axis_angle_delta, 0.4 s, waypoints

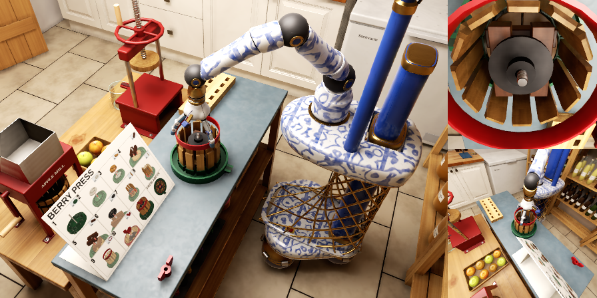R 466 325 178, 2 -1 -100, 89 -45 2, 142, tips 0 -87 143, 78 45 142, -77 44 142. Base. Camera -34 1184 1164, 28 -61 -74, -90 -43 1

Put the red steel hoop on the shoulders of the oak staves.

position: -0.1 0.0 -2.0; rotation: 0.77 0.57 -0.29 0.9; thumb: 0.0 2.5 0.7; index: -3.9 -2.0 0.9; middle: 3.8 -2.0 0.9
base: 0.0 -0.1 0.0
